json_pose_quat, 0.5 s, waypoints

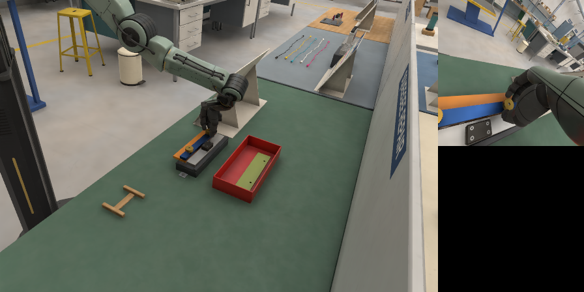R 556 -266 74, 0 0 -100, 3 100 0, 30, tips 19 32 149, 31 81 150, 8 81 150, -14 49 79. Base. Camera 118 -1179 712, 38 72 -57, 91 -41 10
{"arm": {"position": [0.556, -0.266, 0.074], "rotation": [0.002, 0.013, 1.000, 0.001], "gripper": 0.030, "thumb": [0.019, 0.032, 0.149], "index": [0.031, 0.081, 0.150], "middle": [0.008, 0.081, 0.150], "ring": [-0.014, 0.049, 0.079]}, "base": [0.000, 0.000, 0.000]}

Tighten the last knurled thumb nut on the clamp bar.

{"arm": {"position": [0.555, -0.266, 0.075], "rotation": [-0.001, -0.007, 1.000, 0.001], "middle": [0.008, 0.080, 0.150]}}
